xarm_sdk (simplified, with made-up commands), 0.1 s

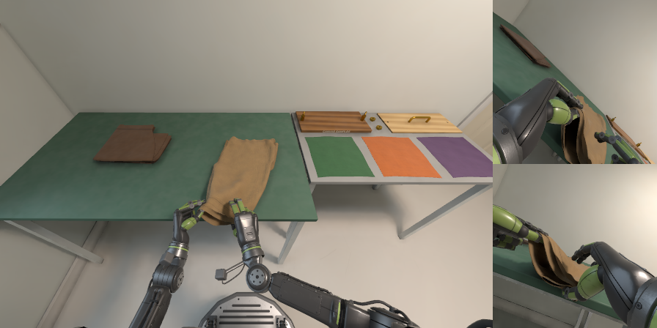R 412 47 799, 74 37 -56, 62 -3 79, 62, tips 15 8 125, 24 85 126, 6 85 125, -10 40 67, -22 39 60. L 421 146 846, 71 -71 -2, -70 -69 -19, 0, tips 13 -39 125, 23 -49 125, 7 -51 126, -10 -43 56, -22 -42 51. Base. Head 0 48. Camera 99 0 1409, 67 0 -74, 0 -100 0
right.set_servo_cartesian([412.3, 46.8, 798.7, 125.7, -14.4, 106.4])
right.set_gripper_position(549)
right.move_thumb(15.1, 8.0, 124.6)
right.move_index(23.5, 84.9, 125.6)
right.move_middle(6.3, 85.2, 125.4)
right.move_ring(-10.0, 40.1, 66.6)
right.move_little(-21.6, 39.2, 59.9)
left.set_servo_cartesian([421.0, 146.1, 845.9, -95.7, -79.0, -129.4])
left.set_gripper_position(0)
left.move_thumb(13.5, -39.4, 125.0)
left.move_index(23.4, -49.1, 125.3)
left.move_middle(6.9, -50.5, 125.6)
left.move_ring(-10.0, -43.0, 56.0)
left.move_little(-21.9, -41.9, 50.8)
base.move(0.0, 0.0, 0.0)
head.move(-0.1, 48.1)

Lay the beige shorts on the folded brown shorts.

right.set_servo_cartesian([412.2, 46.9, 798.7, 125.6, -14.4, 106.4])
right.set_gripper_position(458)
right.move_thumb(15.1, 14.0, 124.6)
right.move_index(23.5, 80.9, 125.6)
right.move_middle(6.3, 80.2, 125.5)
right.move_ring(-10.3, 40.0, 66.4)
right.move_little(-21.1, 39.1, 59.2)
left.set_servo_cartesian([420.8, 146.2, 846.1, -96.0, -79.0, -129.1])
left.move_thumb(19.4, -74.2, 107.8)
left.move_index(18.6, -32.7, 117.7)
left.move_middle(4.3, -35.5, 116.7)
left.move_ring(-10.1, -43.2, 55.8)
left.move_little(-21.5, -41.9, 50.7)
base.move(-0.1, 0.0, 0.0)
